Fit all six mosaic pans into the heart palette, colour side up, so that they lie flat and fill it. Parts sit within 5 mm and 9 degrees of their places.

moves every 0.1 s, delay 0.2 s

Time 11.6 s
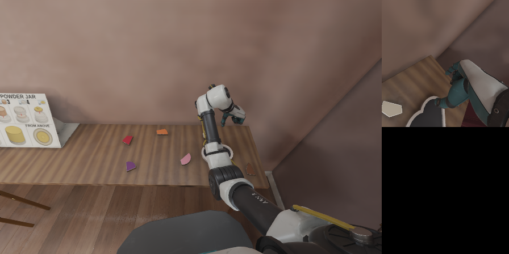C548 R551632375500600500597500525048t515503624i515589625m507543574r490540566l478539560e528613294

R497545499
R498531499
R499518499
hold
R500501499
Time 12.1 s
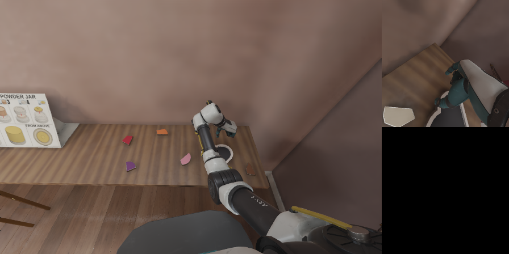C548 R550655376500600500599500515048t515503624i515589625m507543574r490540566l478539560e527615292

R499498499500501500500
hold
R499498499
hold
hold
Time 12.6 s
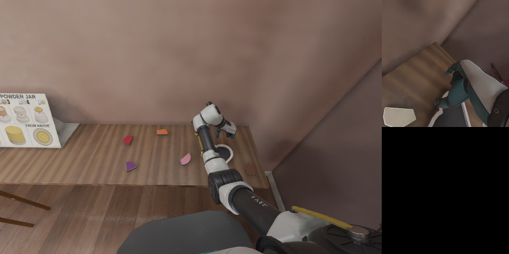C548 R550657376500600500599500514048t515503624i515589625m507543574r490540566l478539560e527615292

R499497498
R499496498
hold
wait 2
B501502503
B505511513
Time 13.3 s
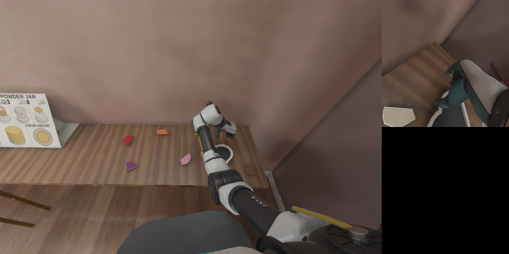C548 R550656376500600500599500514048t515503624i515589625m507543574r490540566l478539560e527615292

B510524528
B515537543
B519548555
B522554562
B522556565
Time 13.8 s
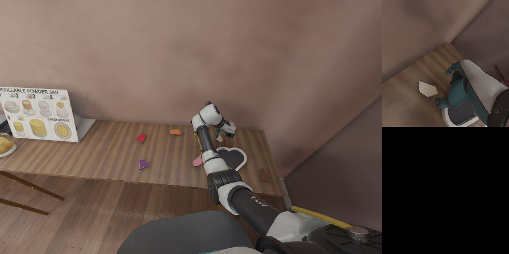C548 R547656376500600500599500514048t515503624i515589625m507543574r490540566l478539560e528615291

B520552561
B518544551
B514533539
B508519523
hold
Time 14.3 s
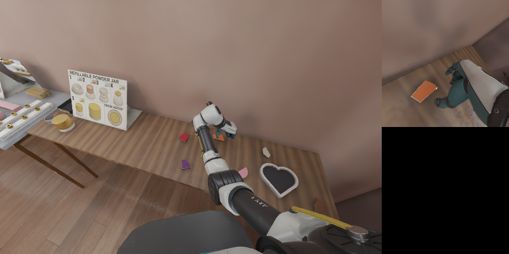C548 R551656375501600500599499514048t515503624i515589625m507543574r490540566l478539560e532615289

hold
hold
hold
hold
hold
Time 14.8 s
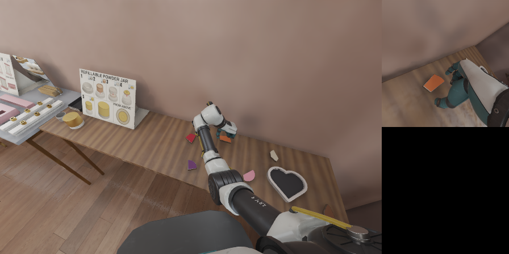C548 R550656376500600500599500514048t515503624i515589625m507543574r490540566l478539560e526615292

hold
hold
hold
R502498504
R503500509
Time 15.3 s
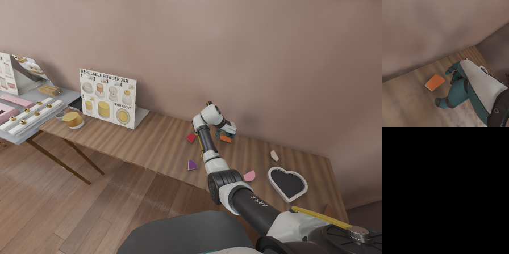C548 R550656376500600500599500514048t515503624i515589625m507543574r490540566l478539560e527615292

R504505512
R504512511
R502517506
R500518502
R499514499
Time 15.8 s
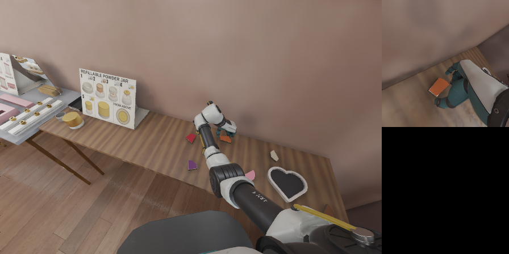C548 R552660380500600500599500514048t515503624i515589625m507543574r490540566l478539560e528612295

R499509499
R499507499
R499507499
R500504499
hold
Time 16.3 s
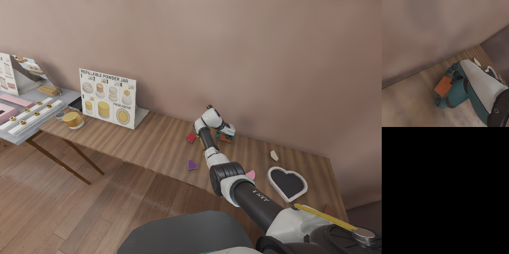C548 R551667381500600500599500514048t515503624i515589625m507543574r490540566l478539560e529611296

hold
Ri500501500
hold
R499500499
R499501499
hold
Rt500500501
Ri500501500
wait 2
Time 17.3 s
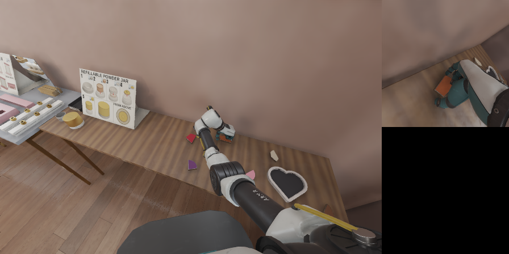C548 R552667381501600500599499514048t515504624i515589625m507543574r490540566l478539560e529611297

R499498498i500499500
R499495498t501505500i501494500m500500499r500500499l500500499
R499494498t501509500i501489500m500500497r500500497l501500497
Rt501511500i501489500
Rt500496500i500506500m500500502r500500501l500500501
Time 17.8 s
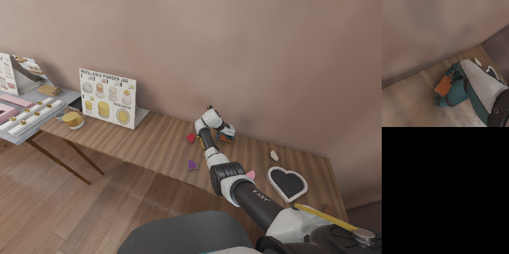C548 R552667381500600500599500514044t515506625i515586625m507543573r490540566l478539559e529611296

Ri499509500l500500502
Rt499491499i499510499r500500502
Rt499497499i499503499
hold
R499497500t500501500i500499500
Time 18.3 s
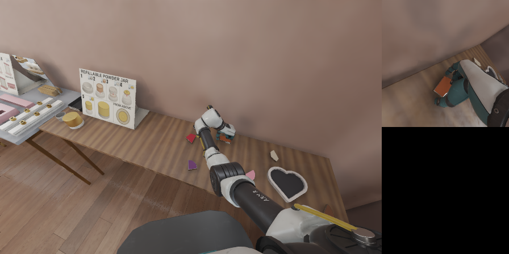C548 R552666380500600500599500514049t515503625i515591625m507543575r490540566l479539559e529611296

hold
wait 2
Rt500505500i500493500
hold
Rt500505500i500493500
Rt500504500i500494500
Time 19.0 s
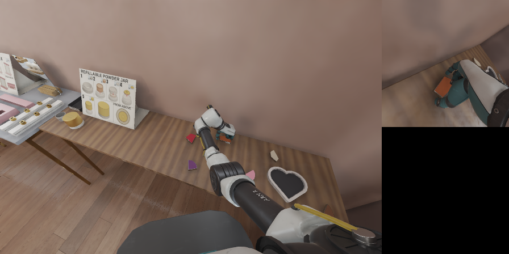C548 R551666381500600500599500514047t515504624i515589625m507543575r490540566l479539559e529611296

Rt500504500i500494500
Rt500504500i500495500
Rt500501500i500498500m500500499
Rt501505500i501495500m500500497r500501498l500500499
R499497499r500500497l500500497
R499492499t501506500i501494500m500500497
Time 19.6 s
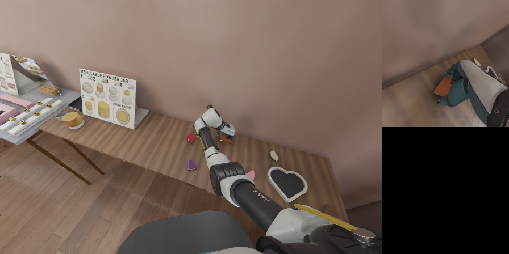C548 R551666381500600500599500514037t515510624i515580625m507543574r490540566l479539559e529611296

R500486498500499500500t500507500m500500497r500500497
R503478495500492500500m500500497r500500497l501501498
R506474490500483500500m500500497l501501498
R511476485500473500500
R514483482500467500500i500494500m500501498r500501498l500501498
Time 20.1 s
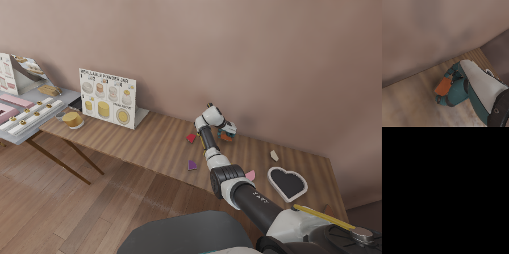C548 R552660380500600500598500521036t515511625i515580625m507543569r490540561l479540555e529613295

R516489480500463500500
R516491480500462500500
R516493479500462500500
R516495479500462500500
R517496479500462500500
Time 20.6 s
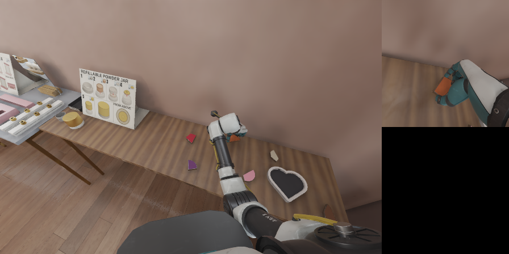C548 R559654371500600500570500571036t515511625i515580626m507544567r490541559l479541553e539625277

R517496479501462500500
R517496478501462500500
R516497478500463500500
R516497478499462500500
R517497479499462501500
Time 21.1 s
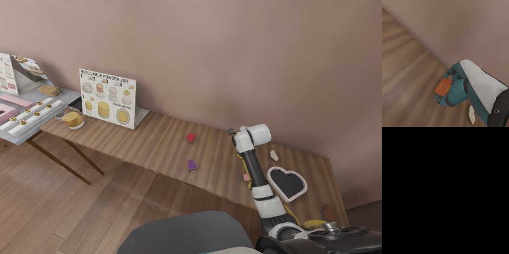C548 R567653361501600501513499599036t515511625i515580626m507544567r490541559l479541553e565628261

R517498479500463501500
R517498479499463501500
R517499479499463501500
R518499480498463502500
R519499481498463502500
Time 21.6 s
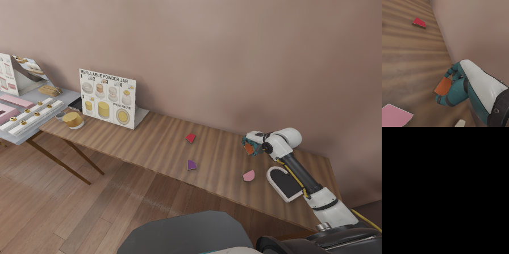C548 R575653350501600500450500587036t515511625i515580626m507544567r490541559l479541553e599609252

R519499481499463502500
R518499481499462502500
R518499481499462502500
R517500481499462503500
R517501481499464502500
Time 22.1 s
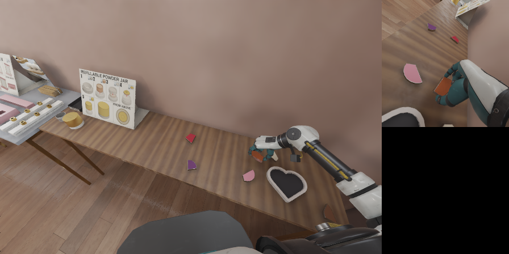C548 R583653340499600498408500539036t515511625i515580626m507544567r490541559l479541553e612591255

R515502483499466502500
R513503485499470501500
R509505489499478501500
R505505493499487500500
R502503497
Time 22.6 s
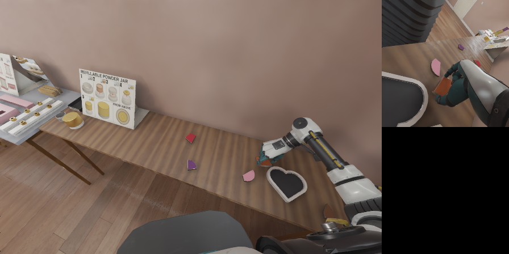C548 R590655332497600497402496483036t515511625i515580626m507544567r490541559l479541553e608596262

R500500498500498499500
R500499499
hold
hold
hold
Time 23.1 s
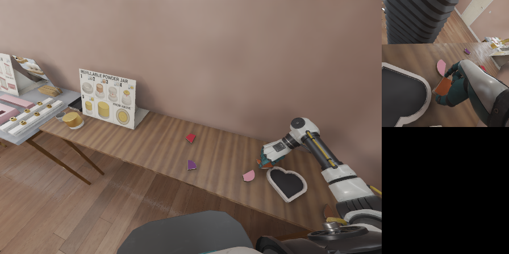C548 R591656331497600497403496475036t515511625i515580626m507544567r490541559l479541553e605598264

B499500500
B491499500
B476498500
B461496501
B450494501
B446494500
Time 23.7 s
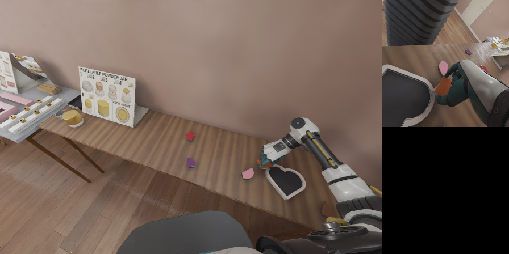C548 R591657329497600496403496475036t515511625i515580626m507544567r490541559l479541553e606598263

B449495500
B458496500
B474497500
R497500506499500500500
hold
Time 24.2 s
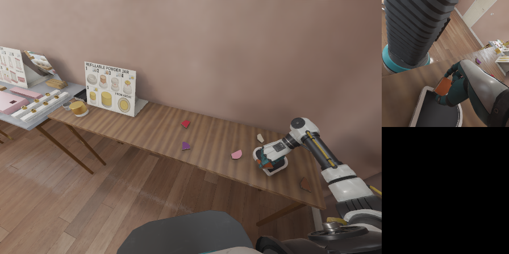C547 R591656332497600497403496475036t515511625i515580626m507544567r490541559l479541553e604598269

hold
hold
hold
hold
hold
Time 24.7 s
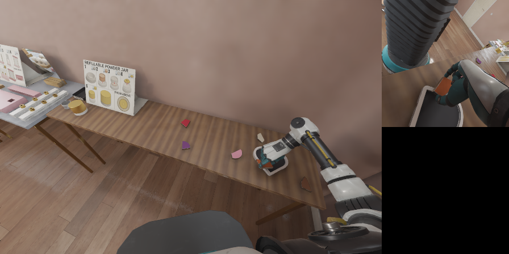C548 R591656330497600496403496475036t515511625i515580626m507544567r490541559l479541553e605598263

hold
hold
R500496503
R502493506501500499500
R505492515502500498500
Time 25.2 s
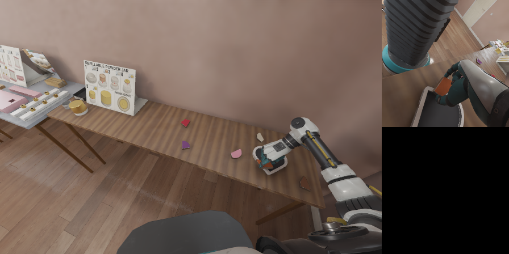C548 R591656331497600496403496475036t515511625i515580626m507544567r490541559l479541553e605598264

R508494524503500497500
R511497532501500499500
R511499532498500501500
R505502521497500502500
R501504508
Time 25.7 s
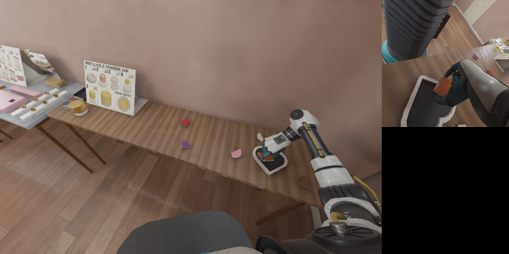C548 R596654341498600498403498475036t515511625i515580626m507544567r490541559l479541553e600600273

R500504500
R500500498
hold
hold
hold
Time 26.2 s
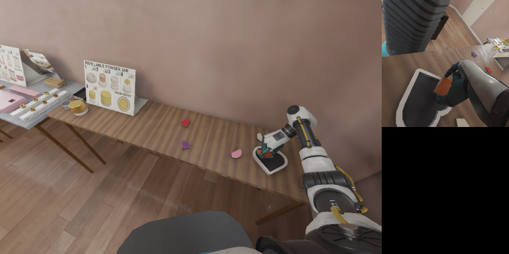C548 R597656345497600496403496475036t515511625i515580626m507544567r490541559l479541553e593601283

R500501498501500501500
R501504498502500501500
R501507498502500501500
R500507498
R499506498
R499505499
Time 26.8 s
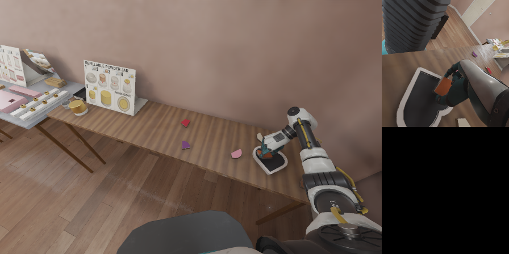C548 R597658345496600498403496475036t515511625i515580626m507544567r490541559l479541553e593601283

R499505499
R499505499
R498503498
R497501499
hold
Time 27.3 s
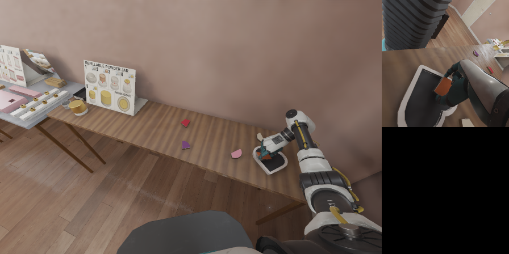C548 R597662345496600498403495475036t515511625i515580626m507544567r490541559l479541553e591602284

R498499499
hold
R499499498
Rt499506500m500500499r499501500
hold
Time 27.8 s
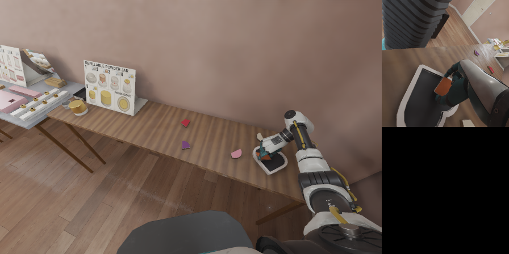C548 R597663345496600498403496475036t515511625i515580626m507544567r490541559l479541553e591602284

R499498499
Rt499503500i500497500
Rt501500500i500500501m500500501r501500500
Rt500498500i500502500
Rt500496500i500504500
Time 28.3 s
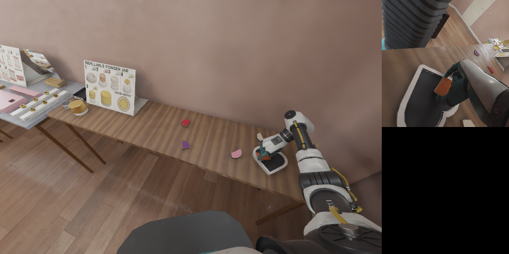C548 R597663345496600498403496475037t515510625i515580626m507544566r490542559l479541553e591602284

Rt500495500i500504499
Rt500497500i500505500r500499501l500500501
Rt500499500m500499504r500498503l500498503
Rt500501500i500502500m500499505r499499505l500499504
Rm500500505l500500503
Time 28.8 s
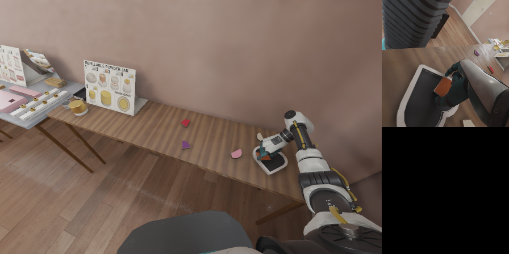C548 R597663345496600498403495475044t515506625i515585626m507544567r491541559l479541553e591602284

Rm500500504r499501503l500500503
Rr500500502
Rr500500502
hold
Rl501499501
hold
